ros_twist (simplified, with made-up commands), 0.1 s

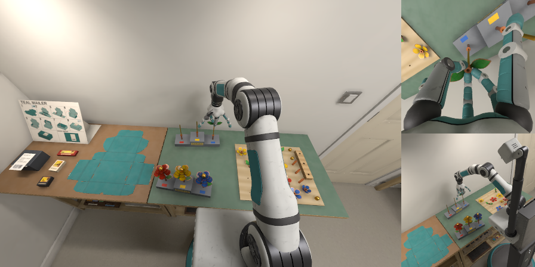R 696 146 206, 0 0 -100, 100 7 0, 12, tips 0 -14 146, 98 -32 141, 8 11 146, -9 11 147, -94 -30 143. Base. Camera 21 193 894, 64 4 -76, 7 -100 0

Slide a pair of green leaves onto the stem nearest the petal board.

twist: {linear: {x: 0.001, y: 0.000, z: -0.051}, angular: {x: 0.00, y: 0.00, z: 0.00}}
gripper: {position: 0.000}
thumb: {thumb_x: 0.000, thumb_y: 0.000, thumb_z: 0.000}
index: {index_x: 0.000, index_y: 0.000, index_z: 0.000}
middle: {middle_x: 0.000, middle_y: 0.000, middle_z: 0.000}
ring: {ring_x: 0.000, ring_y: 0.000, ring_z: 0.000}
little: {little_x: 0.000, little_y: 0.000, little_z: 0.000}
cmd_vel: {linear: {x: 0.000, y: 0.000}, angular: {z: 0.00}}
